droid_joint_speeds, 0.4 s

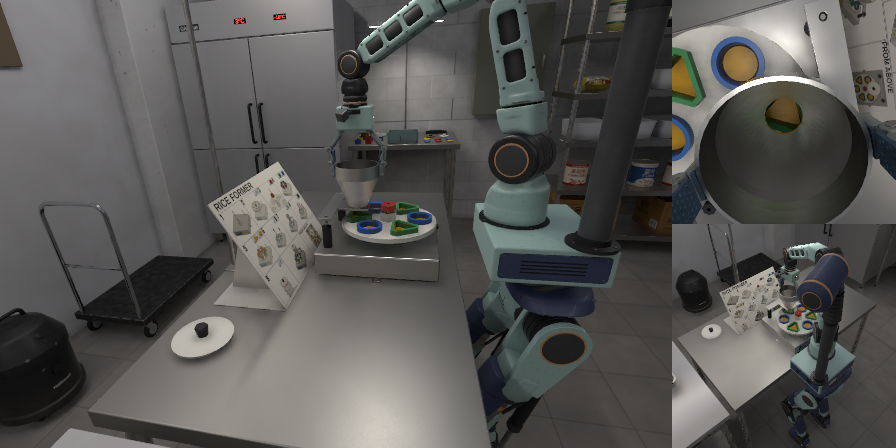R joints 37 8 21 111 -3 61 -105, 418 -121 252, 0 1 -100, 100 0 0, 121. Torso joints 397. Base. Camera 257 839 502, 22 -90 -38, -98 -21 -6

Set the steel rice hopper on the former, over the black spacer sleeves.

[0.17, 0.08, 0.21, 0.07, -0.08, -0.13, 0.07, 0.19, 0.001, 0.000, 0.000, 0.000]
